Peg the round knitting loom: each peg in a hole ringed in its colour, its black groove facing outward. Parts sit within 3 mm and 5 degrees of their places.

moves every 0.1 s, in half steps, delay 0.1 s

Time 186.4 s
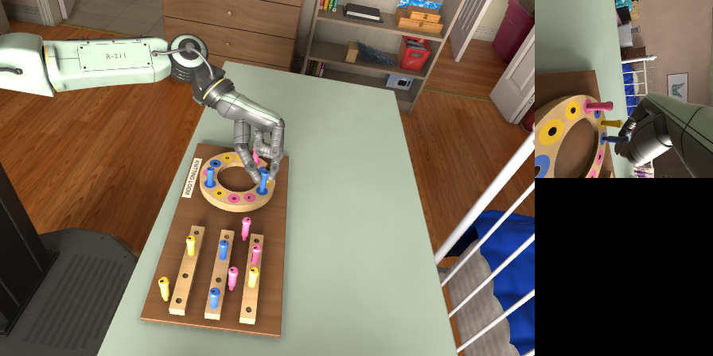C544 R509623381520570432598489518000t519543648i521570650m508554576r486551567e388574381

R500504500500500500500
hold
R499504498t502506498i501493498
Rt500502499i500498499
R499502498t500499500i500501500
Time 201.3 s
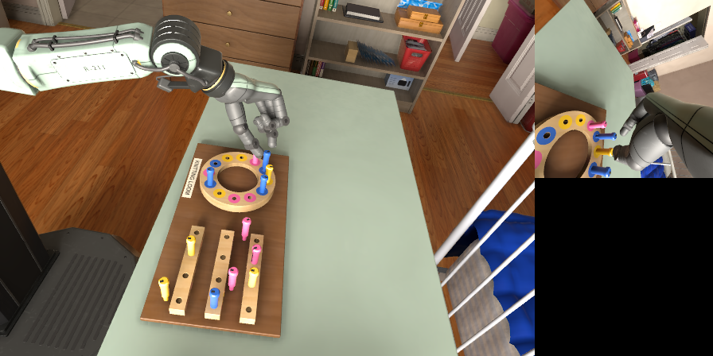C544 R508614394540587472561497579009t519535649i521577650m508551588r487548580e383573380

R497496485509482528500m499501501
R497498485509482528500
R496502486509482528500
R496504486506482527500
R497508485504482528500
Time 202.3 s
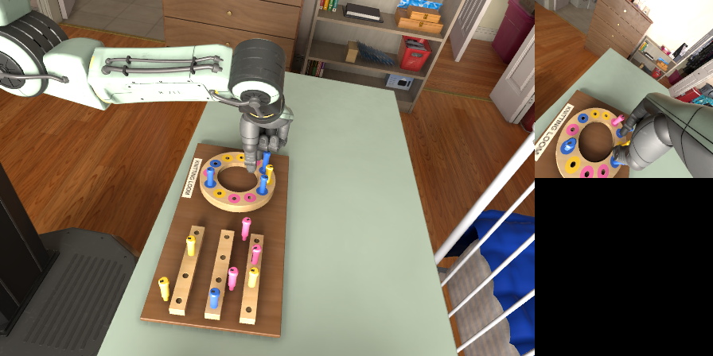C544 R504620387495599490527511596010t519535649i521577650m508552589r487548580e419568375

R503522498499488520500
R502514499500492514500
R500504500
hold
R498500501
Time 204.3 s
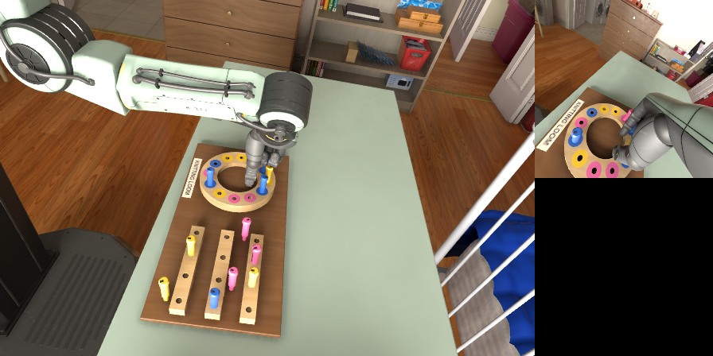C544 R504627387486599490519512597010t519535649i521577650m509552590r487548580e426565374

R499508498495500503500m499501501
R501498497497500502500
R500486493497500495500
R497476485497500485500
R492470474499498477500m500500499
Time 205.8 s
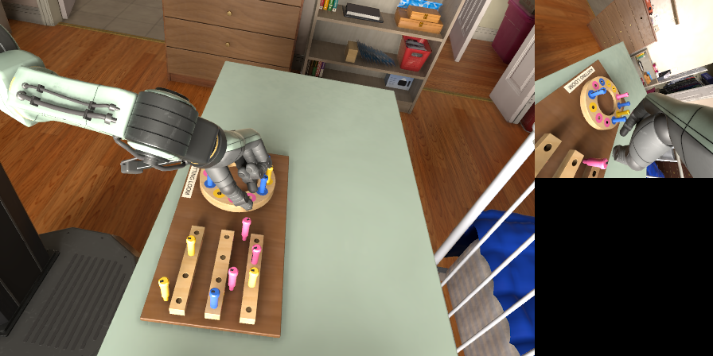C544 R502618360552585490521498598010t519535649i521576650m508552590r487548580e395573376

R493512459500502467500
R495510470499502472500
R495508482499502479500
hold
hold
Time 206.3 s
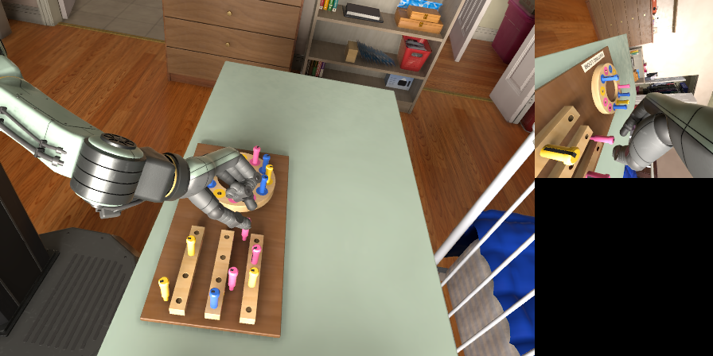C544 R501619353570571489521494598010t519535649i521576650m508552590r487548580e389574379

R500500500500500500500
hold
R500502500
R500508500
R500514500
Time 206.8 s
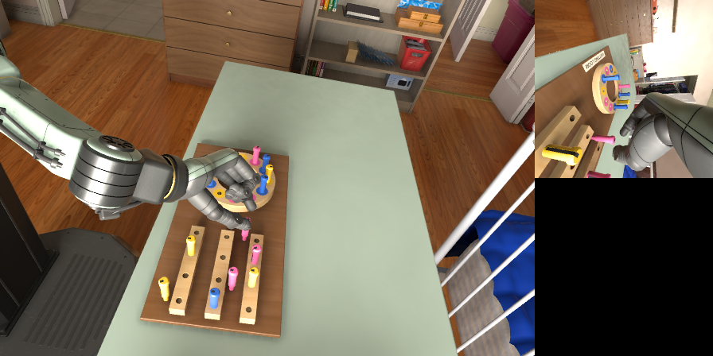C544 R501620353570571489521494598010t519535649i521576650m508552590r487548580e389574379

R500524500
R500532500
R500526500
R500516500
R500508500
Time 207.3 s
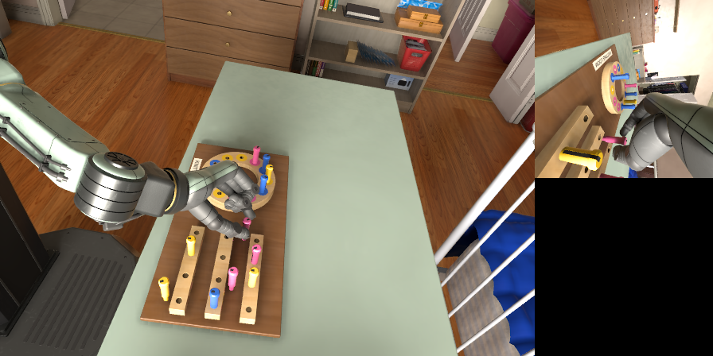C544 R501626353570571489521494598010t519535649i521576650m508552590r487548580e390573378

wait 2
Rt500502500i500498500
Rt500505500i501494500
hold
Rt500505500i501494500
Rt500504500i501494500
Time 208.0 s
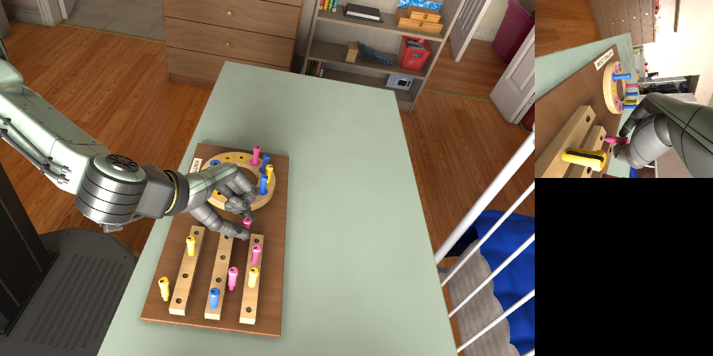C544 R501627353570571489521494598003t520539649i521572650m508552590r487548580e390573378

Rt500504500i501494500
Rt500502499i500496499m500500499
Rt501507498i501494497m500500497r500501497
Rt501511497i501490496m500500496r500500496
Rt501511497m500500496
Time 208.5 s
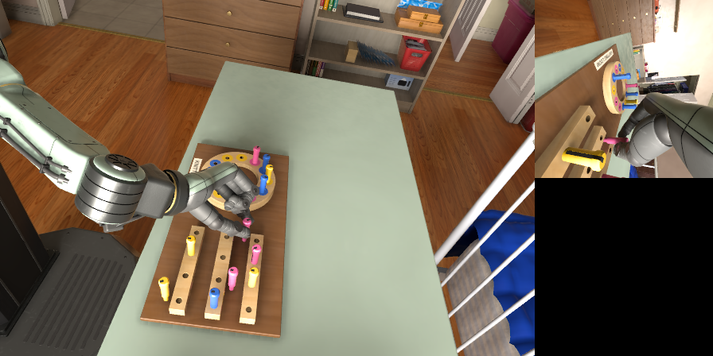C544 R501627353570571489521494598000t519541649i522568650m508552588r487549578e390573378

R500498500t501511497m500500496r500500497
R500492500i502490497m500500496r500500497
R500486500m500500496r500500497
R501478502500504500500m500500496r500501497
R501472504500508500500m500500496r500501497
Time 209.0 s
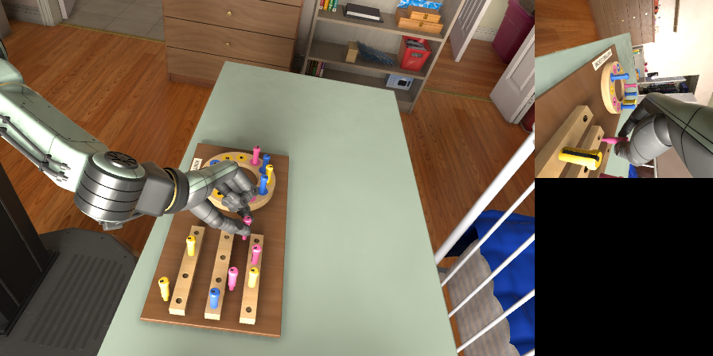C544 R501625353570571489522494597000t519542649i522568650m508552581r487548573e389574379

R499476510500520500500
R503482515500530500500m500501497r500501497
R501488521501536497500
R503492522501536497500
R503496522500536500500t502510497m500501499r500501498
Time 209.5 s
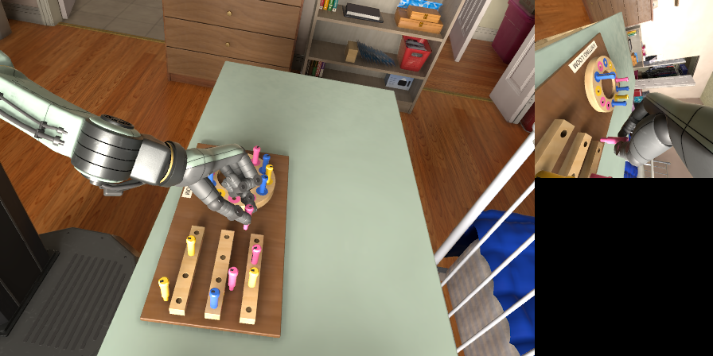C544 R502620356565571472545493589000t519542649i522568650m508554577r486550569e378573385

R501496521502536499500
R501498521501534497500
R503500519499530498500
R502500518499526498500
R503498515501524497500
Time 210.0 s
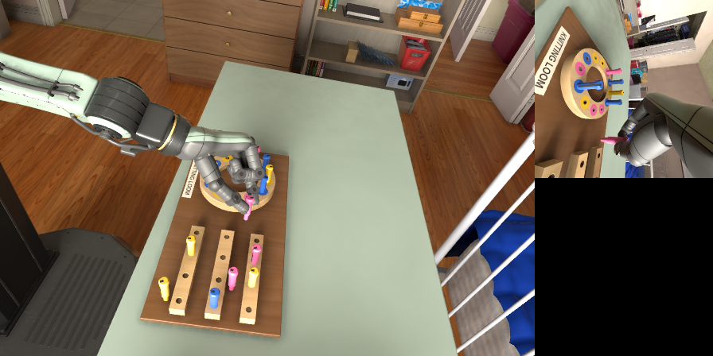C544 R502619360554571455569493572000t519542649i522568650m508554576r486551567e370572385

R502500513502522499500
R502500513502522499500
R504500514500522500500
R504502514500522500500
R503500512499522498500
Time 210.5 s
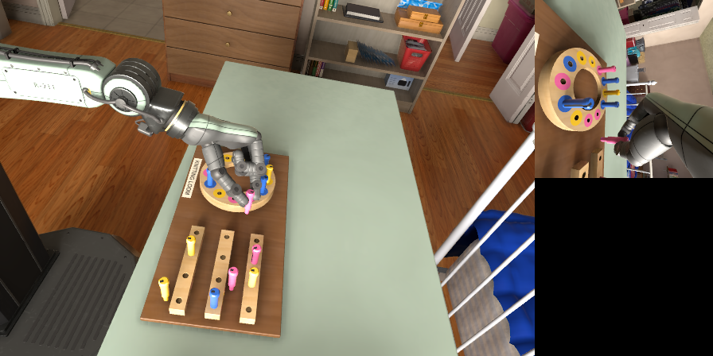C544 R502619364542571443584492553000t519542649i522568650m508554576r486551567e369572381

R503500512499524498500
R504500514502526499500
R505500516502530499500
R505502516500534500500
R506500517500534500500
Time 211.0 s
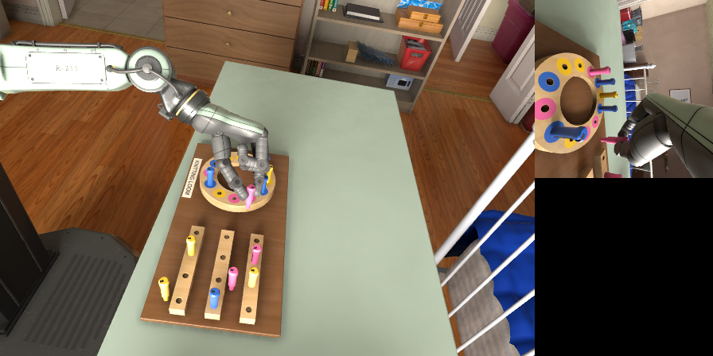C544 R503619368527571435595491530000t519542649i522568650m508554576r486551567e376573378

R505502518500536500500
R505502518499536498500t503510497r500501500
R508502519499536498500
R508504519500536500500
R506504517500536500500
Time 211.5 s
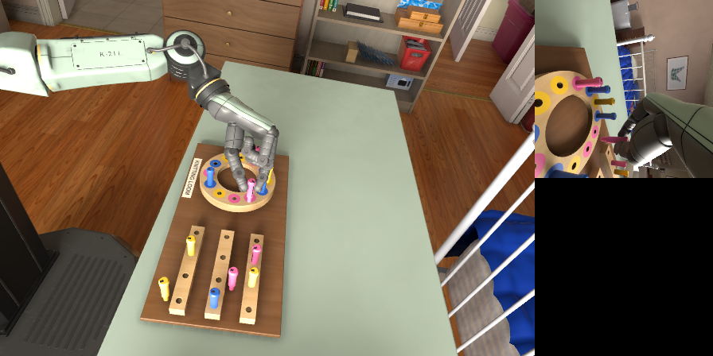C544 R503620372504570429599490496000t520542649i522568651m508554576r486552567e391573382

R507504514500536500500
R506504513502534499500
R504502509502528499500
R503502505501516502500
hold
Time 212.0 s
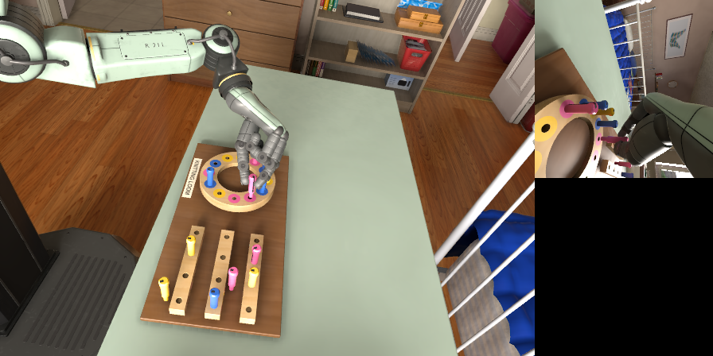C544 R504621376485571431594489468000t520542649i522568651m508554576r486552567e404572388

hold
hold
R500502500499500503500
R500504500498500504500
R500506500
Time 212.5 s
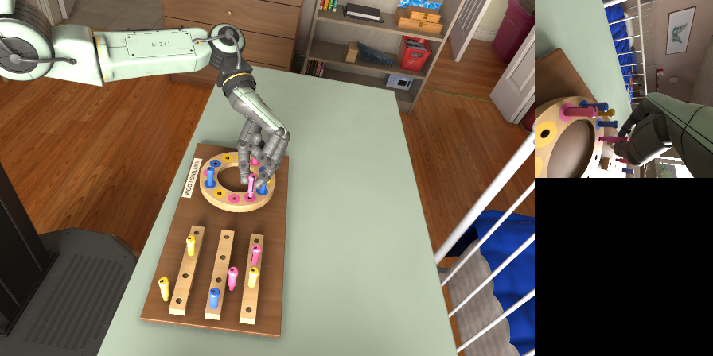C544 R504621376482570431593490466000t520542649i522568651m508554576r486552567e406571389

hold
R500502500
R500504500
R500506500
R499508498
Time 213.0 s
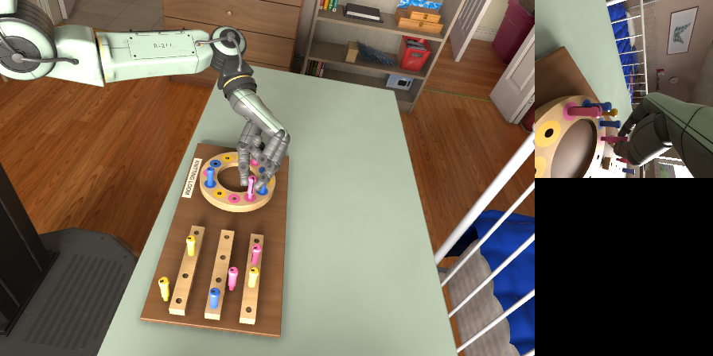C544 R504622376481570431593491466000t520542649i522568651m508554576r486552567e407571389

R499508498
hold
hold
Rt502507498i501492497
R500502500t500502499i500497499
R499500498t500499500i500501500
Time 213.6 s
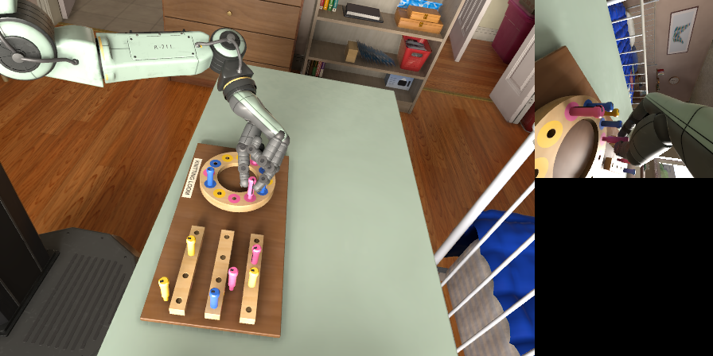C544 R504623376482570431593491466000t520542649i522568650m508554576r486552567e407571389

hold
R499498498i500501500
R500496500t500499500i500501500
Rt501497500i500503500
R501494502503498501500t500493500i499508500m500499503r500498503
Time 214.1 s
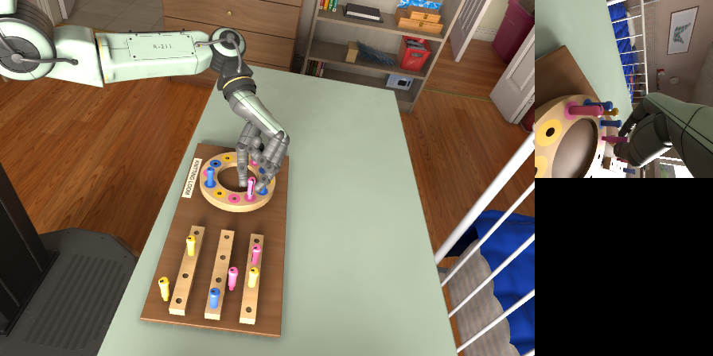C544 R504623376481570431594491466004t520539649i522571651m508554576r486552567e406571389

R498482501509494499500t500495500m500499504r500497507
R497472499516490499500t500498500i499504500m500499509r500497508
R492470495522484500500m500500506r500498507
R488472496526482500500m500502505r500500505
R483476497529482500500m500500503r500500504
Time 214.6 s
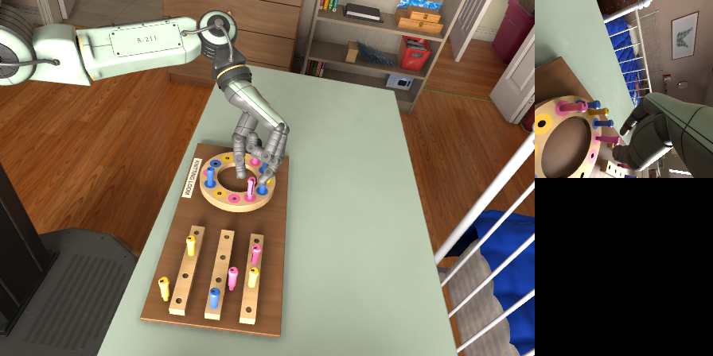C544 R503617376488579440597495474011t520535649i521577651m508553584r487548576e400573386

R482482498529480500500m500500503
R482488498530482502500
R482492498530482502500m500500502
R483494497529482505500
R483498497528484506500m500499501
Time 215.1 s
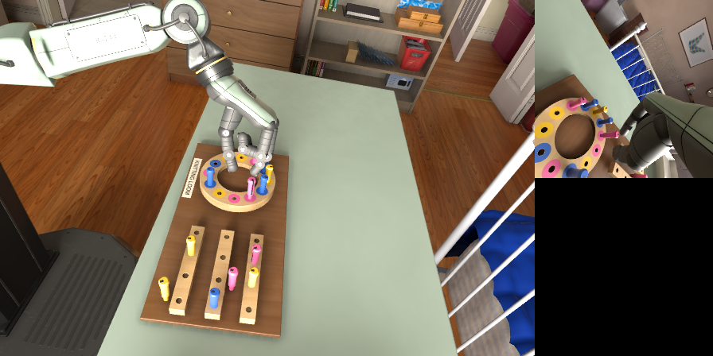C544 R498613376496594466600502494011t520535649i521577651m508553589r487548579e387574380

R483504497529484507500m500499501
R484510498529484507500
R484516498529484507500
R484524498528484510500
R488530496528484510500
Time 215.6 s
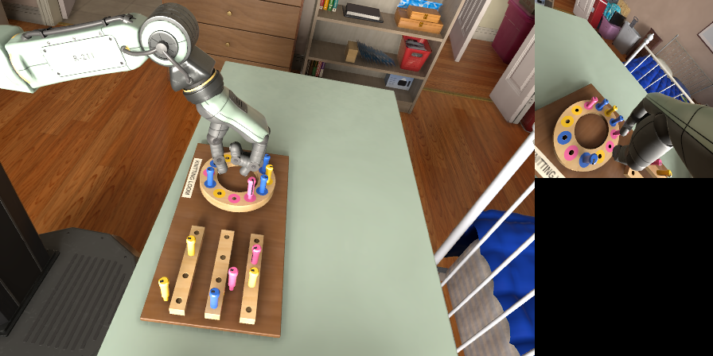C544 R493617377492599491599509511010t520535649i521577651m508552589r487548579e384574381

R493530497527486511500
R498526497523488509500
R501520497517492508500
R501510497510496505500
hold
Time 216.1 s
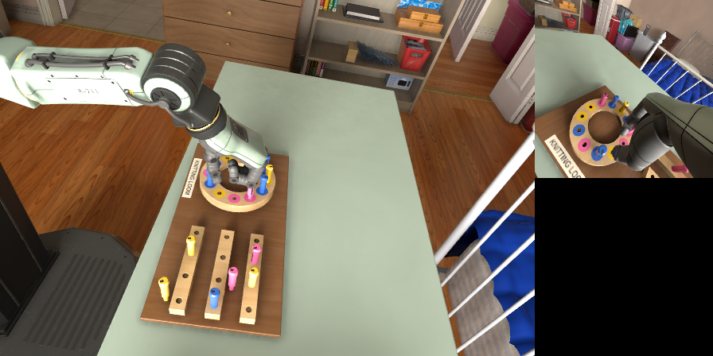C544 R492623377484598509596514523010t520535649i521577651m508552589r487548579e390573380

hold
hold
R498504501
R499508498498500501500
R499510498
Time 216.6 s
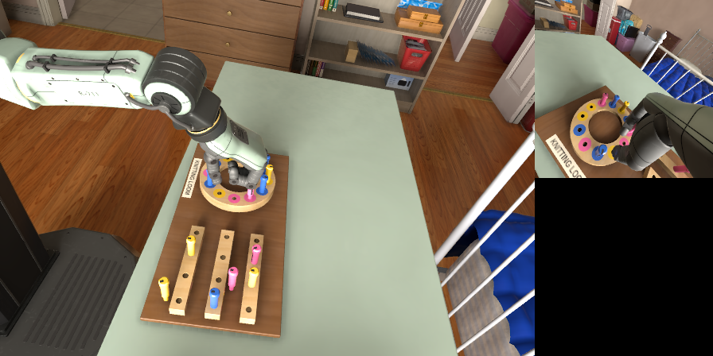C544 R492624377484598509596514523010t520535649i521577651m508552589r487548579e390573380

R498512501
R497518502
R497520502
R498522501501498504500
R498524501
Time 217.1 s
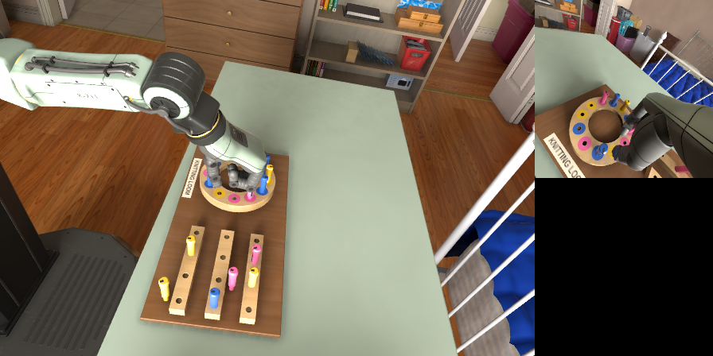C544 R492626377485599508596513523010t520535649i521577651m508552589r487548579e389573380

R496526501502500506500
R493524500m500501501
R493522500500500507500
hold
hold
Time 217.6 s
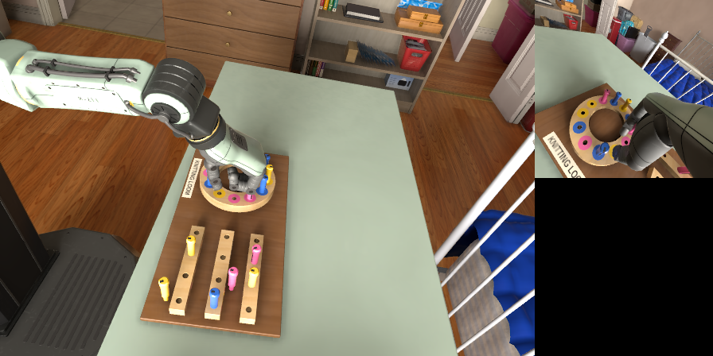C544 R492627377485599508596512524010t520535649i521577651m508552589r487548579e389573380

R496508501502500506500
R500494500501500504500m499501501
R502472499493500500500
R502452496487500494500
R506452480482502490500
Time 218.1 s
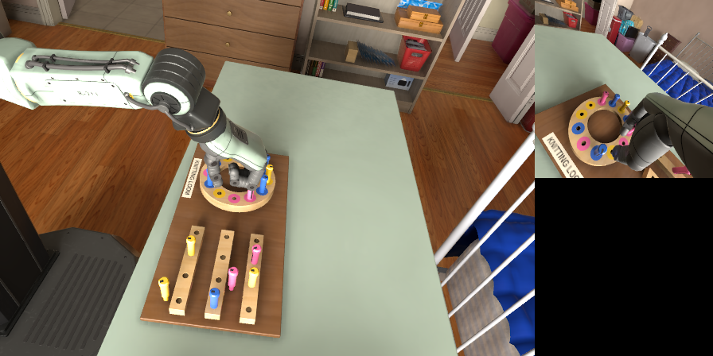C544 R492622376488599503597511523010t520535649i521577651m507553590r487548579e388574380

R516462459478502488500m501499500
R526478438475500488500
R532492422474500486500
R534500416473502484500
R532502417471504485500
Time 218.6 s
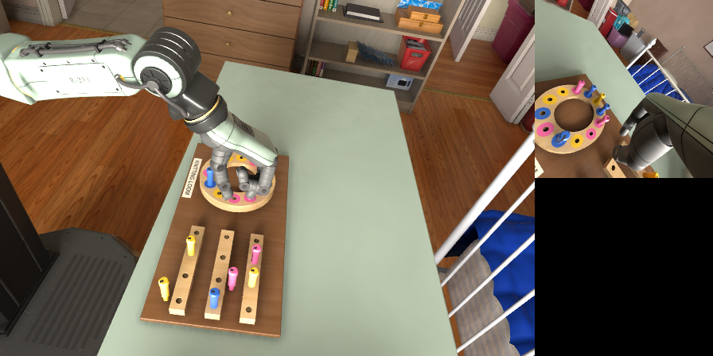C544 R499616360499598483598505521010t520535649i521577651m508552590r487548579e389574380

R530506421471504485500
R530510428474502486500
R522512445478502488500
R513508465482504490500
R506504487488502493500
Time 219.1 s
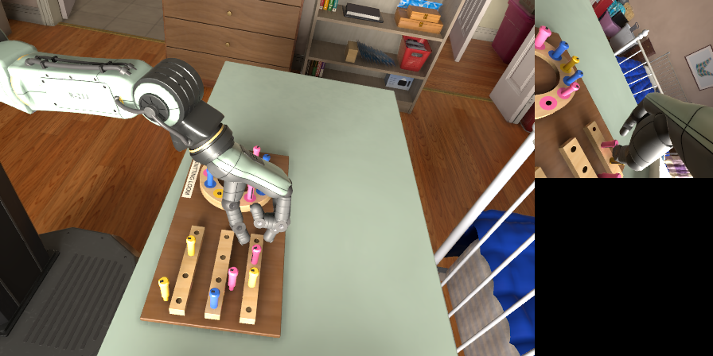C544 R507618339510591459599497517010t520535649i521577651m508552590r487548579e391573379

hold
R498502501
hold
hold
hold
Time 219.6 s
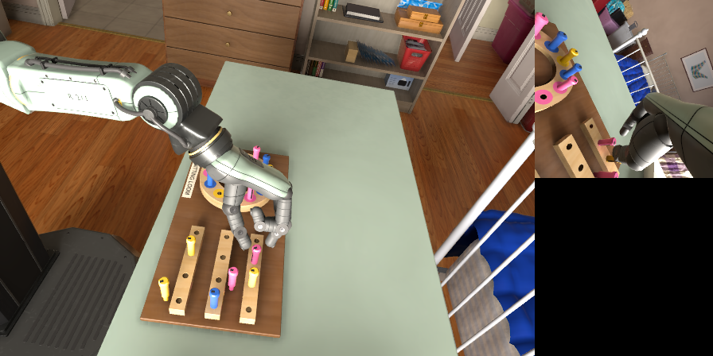C544 R507618339511590457598496517010t520535649i521577651m508552590r487548579e390573379

R500506500
R500516500500502500500
R500526500
R500532500
R500528500
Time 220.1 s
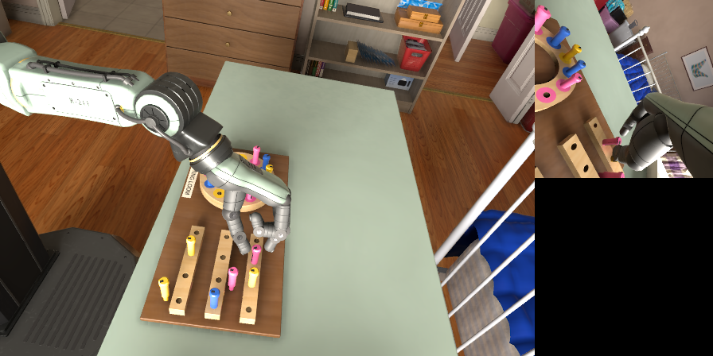C544 R507623339511590457599496516010t520535649i521577651m508552590r487548579e390573379

R500516500
R500506500
hold
hold
Rt500501500i500497500
Rt499505500i500493500
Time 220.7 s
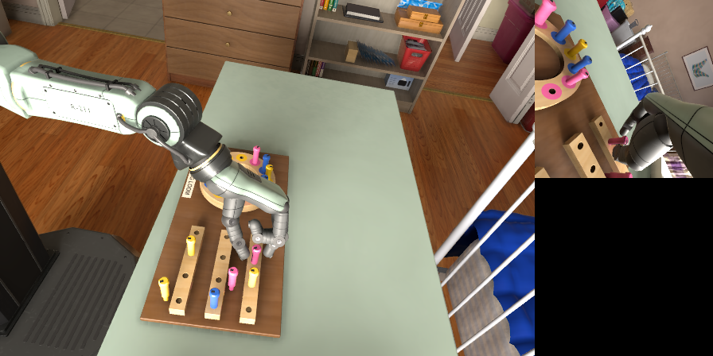C544 R507626339511590457599496516010t520535649i521577651m508552590r487548579e390573380

Rt500505500
Rt500505500i501493500
Rt500504500i501493500
Rt500504500i501493500
R500502500t500503499i501495498m500500499
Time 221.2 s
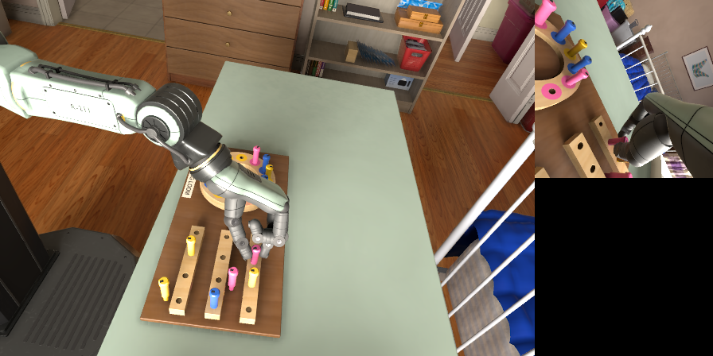C544 R507626339511590457599496516001t519540649i522568652m508552590r487548579e390573380

Rt501507497i501492496m500500497r500500497
R500500500t502511496i502490495m500499496r500500496
R500492500t501511497m500500496
R500482500m500500496r500500497
R498476504500496500500m500500496r500500497
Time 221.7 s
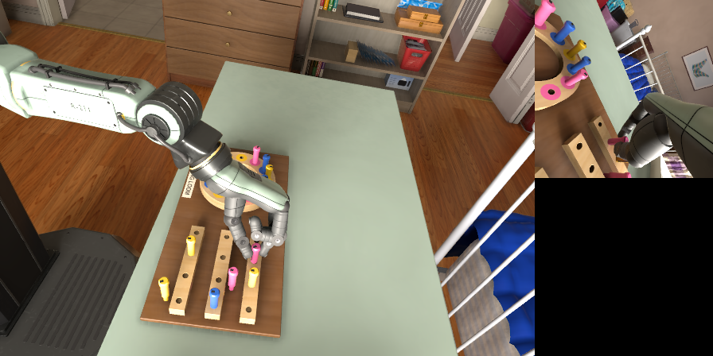C544 R507625339511590457599496516000t519541648i522567650m508552586r487548576e390574380

R495474508500490500500m500500496r500500497
R492478517500480500500m500500496r500501497
R488484529500470500500t502510497m500500496r500501497
R484488537501464497500
R481492544502462499500m500501497r500501497
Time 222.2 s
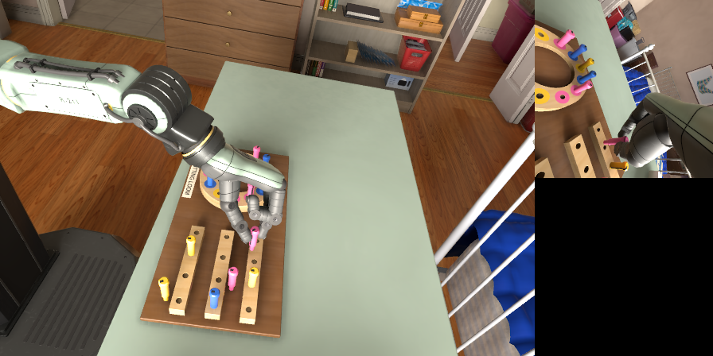C544 R505619345521590461593495538000t519542648i522568650m508552579r487549570e385574381

R482496545502462499500
R482498545502462499500
R482500545502462499500m500501498r500502499
R482500545503462501500
R482502545503462501500
